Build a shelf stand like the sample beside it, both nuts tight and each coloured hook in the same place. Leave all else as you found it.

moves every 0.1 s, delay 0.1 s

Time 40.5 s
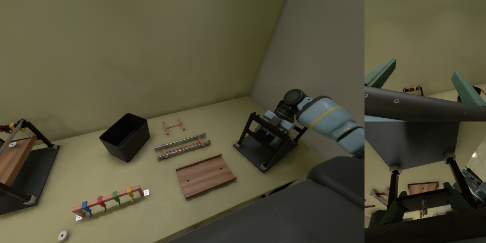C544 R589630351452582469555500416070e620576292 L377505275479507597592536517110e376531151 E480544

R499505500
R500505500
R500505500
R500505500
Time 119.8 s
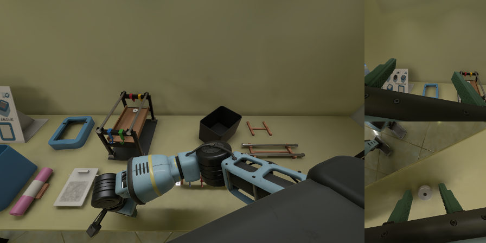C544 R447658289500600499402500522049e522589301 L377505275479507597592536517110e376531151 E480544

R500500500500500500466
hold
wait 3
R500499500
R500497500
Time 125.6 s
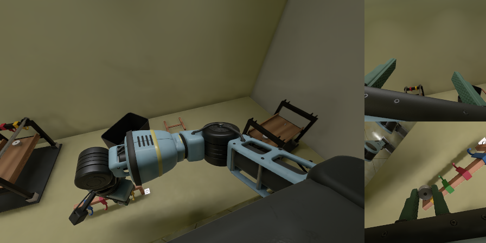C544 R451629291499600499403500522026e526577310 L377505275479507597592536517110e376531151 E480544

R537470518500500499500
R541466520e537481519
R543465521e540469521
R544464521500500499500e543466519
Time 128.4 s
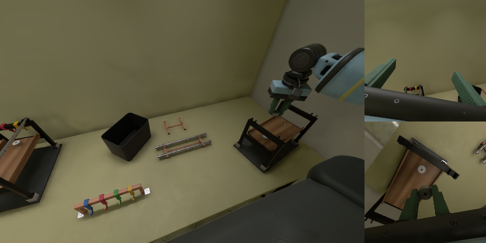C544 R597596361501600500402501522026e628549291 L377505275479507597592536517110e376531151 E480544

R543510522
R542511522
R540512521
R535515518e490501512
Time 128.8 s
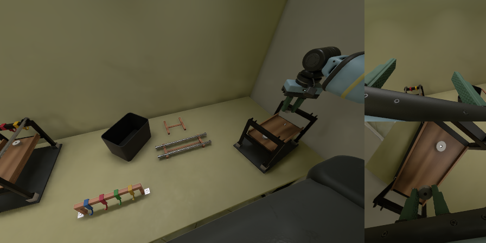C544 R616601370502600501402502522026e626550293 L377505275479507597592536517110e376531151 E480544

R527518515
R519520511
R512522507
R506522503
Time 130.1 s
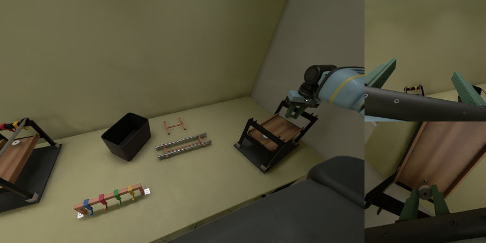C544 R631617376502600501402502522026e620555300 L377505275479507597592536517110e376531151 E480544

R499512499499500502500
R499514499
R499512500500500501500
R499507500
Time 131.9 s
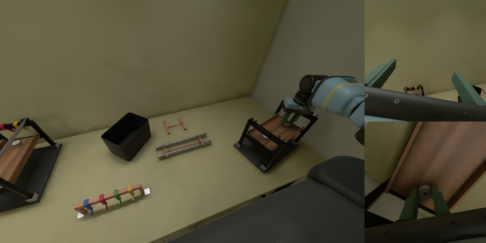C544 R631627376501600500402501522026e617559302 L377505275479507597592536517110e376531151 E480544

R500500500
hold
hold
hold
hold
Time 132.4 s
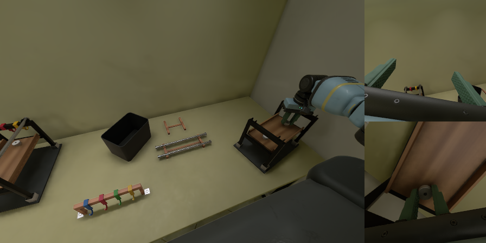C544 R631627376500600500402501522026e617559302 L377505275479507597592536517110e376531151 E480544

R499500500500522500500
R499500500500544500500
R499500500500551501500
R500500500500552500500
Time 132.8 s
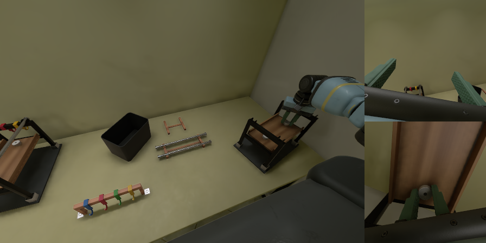C544 R630627376500600500420500560026e617559301 L377505275479507597592536517110e376531151 E480544

R500500500499552500500
R500500499499551500500
R500501499499552500500e499497502
R500501499499552500500
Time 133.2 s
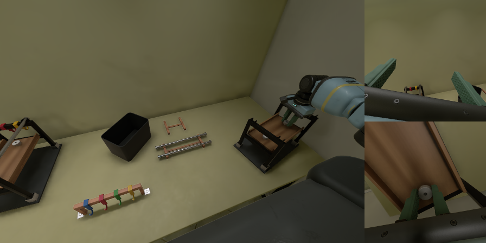C544 R631627376500600501486499599026e617560301 L377505275479507597592536517110e376531151 E480544

R500501499498552500500
R499501499498552500500
R499501499498552500500
R499501499498552500500
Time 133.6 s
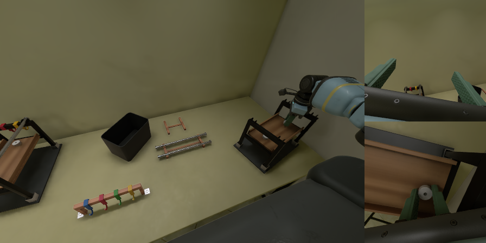C544 R631627377500600501561499579026e618559301 L377505275479507597592536517110e376531151 E480544

R499501499498552500500
R499501498499548501500
R499501499499530501500
hold
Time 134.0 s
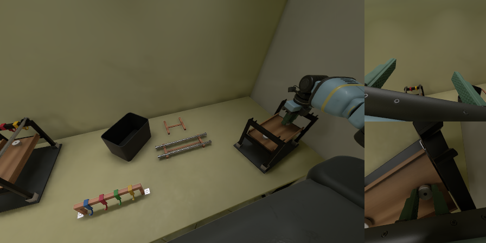C544 R631627376501600500599499516026e617560301 L377505275479507597592536517110e376531151 E480544

hold
hold
R499501499499500501510
R499501499499500501507
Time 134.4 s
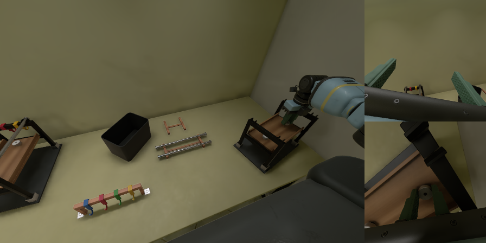C544 R631627377501600500599499515026e617560301 L377505275479507597592536517110e376531151 E480544

hold
hold
R500499500500487500500e501496500
R500499500500465500500
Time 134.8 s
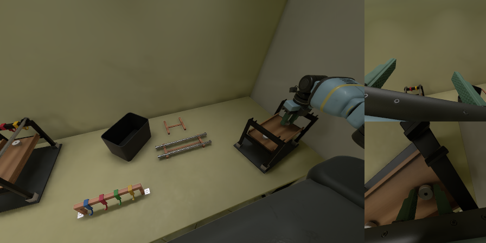C544 R630627376500600500599500517033e617560302 L377505275479507597592536517110e376531151 E480544

R500500500500451501500
R500500500500446501500
R500500500500445500500
R500500500500445500500
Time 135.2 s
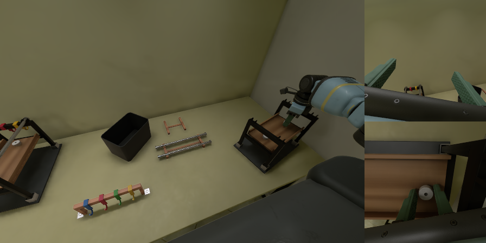C544 R630627376500600500562500579033e617560302 L377505275479507597592536517110e376531151 E480544

R500500499500445500500
R500500499500445500500e501497500
R501500500500445500500
R500500501500445500500
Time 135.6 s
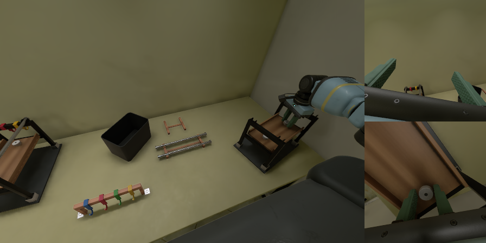C544 R630627376500600500483500599033e617559301 L377505275479507597592536517110e376531151 E480544

R500501500500445500500
R500500500500445500500
R500500500500445500500
R500500500500445500500e500497501
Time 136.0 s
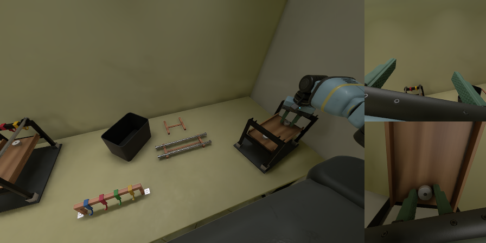C544 R631627376500600500415500553033e617560301 L377505275479507597592536517110e376531151 E480544

R500500500500446500500
R500500500500445500500
R500501499500445500500
R500500500500445500500
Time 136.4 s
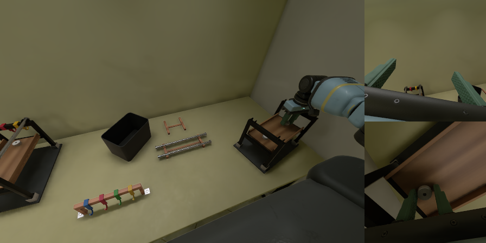C544 R630628376500600500404500473033e617559302 L377505275479507597592536517110e376531151 E480544

R500500500500446500500
R500500500500446500500
R500500500500445500500e500497501
R500500500500445500500
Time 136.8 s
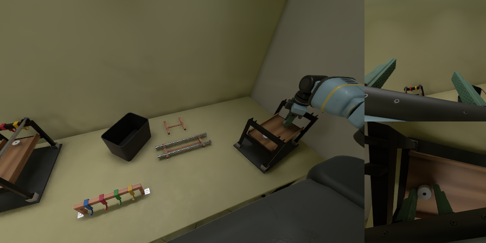C544 R631627376500600500455500411033e617560301 L377505275479507597592536517110e376531151 E480544

R501499500500445500500
R500500500500445500500
R499501500500446500500
R500500500500446500500
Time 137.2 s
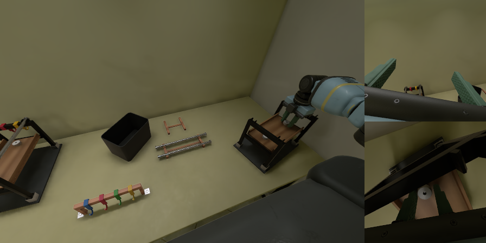C544 R630627376500600500546500411033e617559302 L377505275479507597592536517110e376531151 E480544

R500500500500445500500
R500500500500445500500e501497500
R500500500500457500500
R501499501501480500500
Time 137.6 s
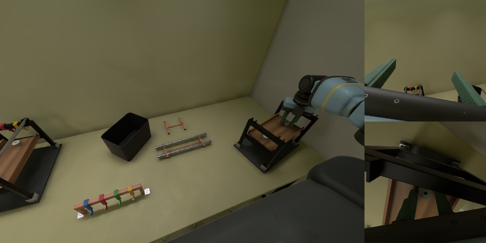C544 R631627376500600499593499462033e617559302 L377505275479507597592536517110e376531151 E480544

hold
R500500500500500500500
R499501500500500500467
hold
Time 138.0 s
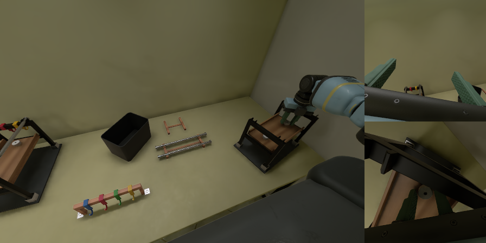C544 R631627376500600500596500472031e618558301 L377505275479507597592536517110e376531151 E480544

R500500500
hold
R500500500499513500500
R500500500500535500500
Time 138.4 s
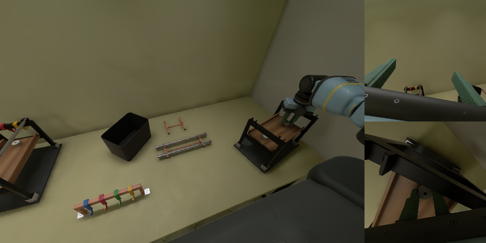C544 R631627376500600500595500469025e618558301 L377505275479507597592536517110e376531151 E480544

R500500500500549500500
R501500499499554500500
R500500499499555500500
R500500499499555500500e499498501
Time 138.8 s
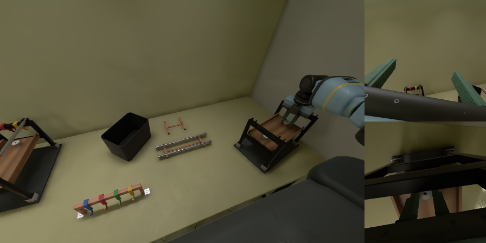C544 R631627376500600501540501409025e618559301 L377505275479507597592536517110e376531151 E480544

R500500499499555500500
R500501499498554500500
R500501499498555500500
R500501499498555500500
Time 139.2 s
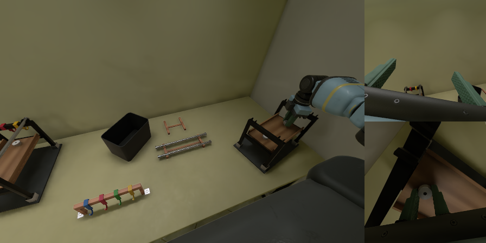C544 R631627377500600501470501405025e618559301 L377505275479507597592536517110e376531151 E480544

R499501499498555500500
R499501499498555500500e497498502
R499501499499555501500
R499501499499555501500
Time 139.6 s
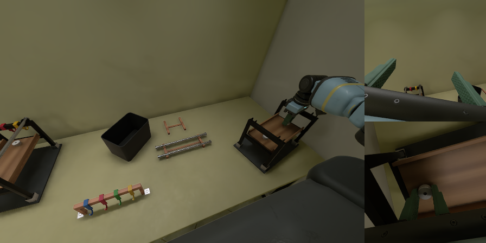C544 R631627377501600501409501459025e618559301 L377505275479507597592536517110e376531151 E480544

R499501499499554501500
R499501499499555501500
R499501499499555502500
R499501499500555502500e500498500
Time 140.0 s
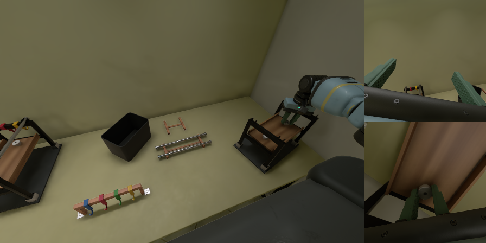C544 R631627376502600500408501540025e617559302 L377505275479507597592536517110e376531151 E480544

R499501499500554501500
R499501500500555501500
R499501500500555501500
R499501500500554501500
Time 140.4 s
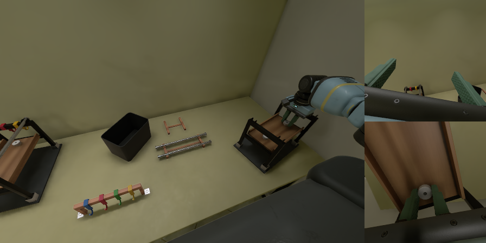C544 R631627376501600500478500598025e617559302 L377505275479507597592536517110e376531151 E480544

R499501500500555501500
R499501500500555501500
R500501500500555501500e500498501
R500501500500555501500
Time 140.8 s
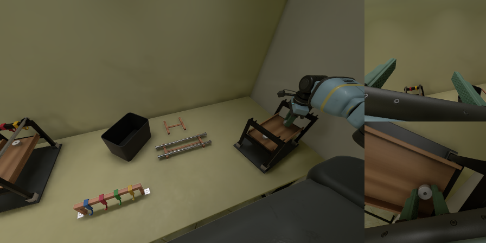C544 R631627376501600500558499582025e617559302 L377505275479507597592536517110e376531151 E480544

R500501500500555501500
R499501500500554500500
R500501500500542500500
R500501501500520501500
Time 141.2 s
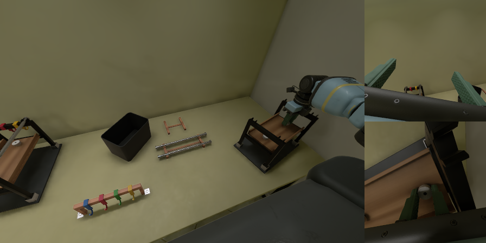C544 R631627376501600500597499525025e618559301 L377505275479507597592536517110e376531151 E480544

R500501500499505500500
hold
R500501500
R500501500499500500510
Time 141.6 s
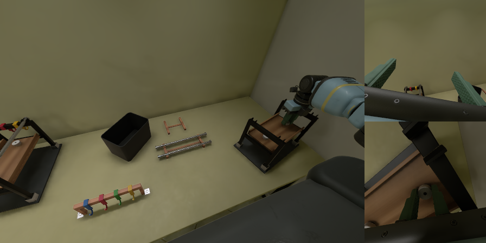C544 R631627376501600500599499515025e617560301 L377505275479507597592536517110e376531151 E480544

R500501500499500500508
hold
hold
R500499500500494500500
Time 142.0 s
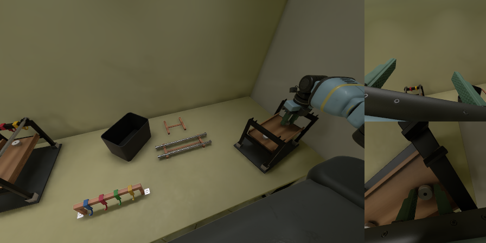C544 R631628376501600500599500515033e617560302 L377505275479507597592536517110e376531151 E480544

R500499500500474500500
R500500500500455500500
R500501500500447500500e500497500
R500500500500446500500
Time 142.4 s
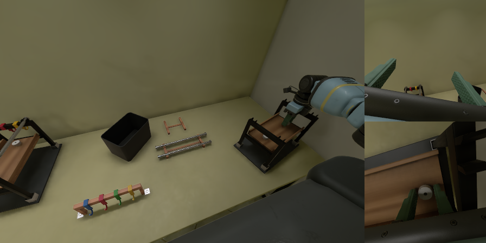C544 R631628376501600500581500559033e617560302 L377505275479507597592536517110e376531151 E480544

R501499500500446501500
R500500500500445501500
R500500500500445500500
R500500500500445500500
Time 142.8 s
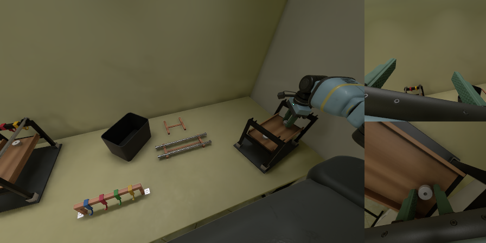C544 R631628376500600500512500599033e617560302 L377505275479507597592536517110e376531151 E480544

R500500500500445500500
R500501500500446500500e500497501
R500500500500445500500
R500499500500445500500
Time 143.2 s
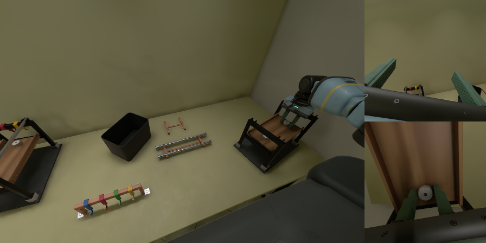C544 R631627376500600500427500568033e617559302 L377505275479507597592536517110e376531151 E480544

R500500499500445500500
R500501500500445500500
R500500500500445500500
R500500500500445500500
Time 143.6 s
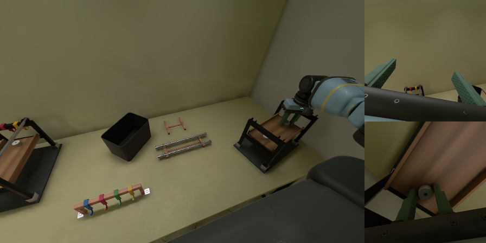C544 R631628376500600500400500502033e617560302 L377505275479507597592536517110e376531151 E480544

R501500500500445500500
R500500500500446500500e500497501
R499500500500446500500
R500500500500445500500
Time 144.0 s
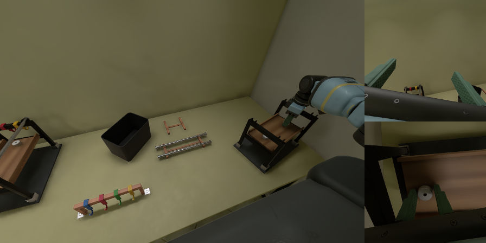C544 R631628376500600500431500427033e617559302 L377505275479507597592536517110e376531151 E480544

R500501500500445500500
R500500500500445500500
R500500500500445500500
R500500500500446500500
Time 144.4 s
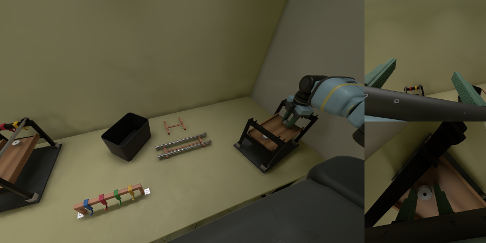C544 R631628376500600500508500400033e617560302 L377505275479507597592536517110e376531151 E480544

R500500500500445500500e500497500
R500500500500445500500
R501499500500446500500
R500501500500451500500
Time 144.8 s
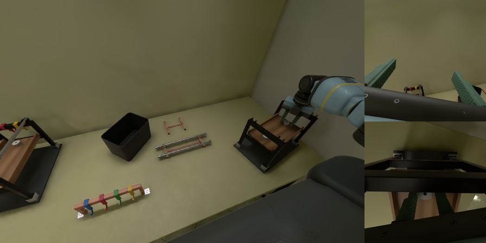C544 R631628376500600500579499439033e617559302 L377505275479507597592536517110e376531151 E480544

R500500500500470500500
hold
hold
R500500500500500500467
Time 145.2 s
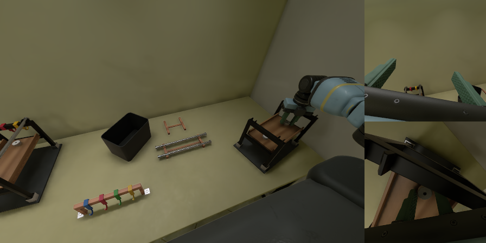C544 R631628376501600499596499471033e617559302 L377505275479507597592536517110e376531151 E480544

hold
hold
hold
R500500501500506500500
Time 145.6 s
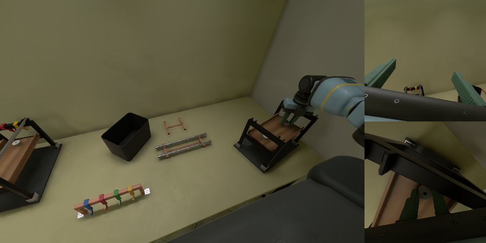C544 R631628376501600499596499471025e617559302 L377505275479507597592536517110e376531151 E480544

R500500501500526500500
R500500500501545500500
R500501500500553500500e501497498
R501500500500555500500
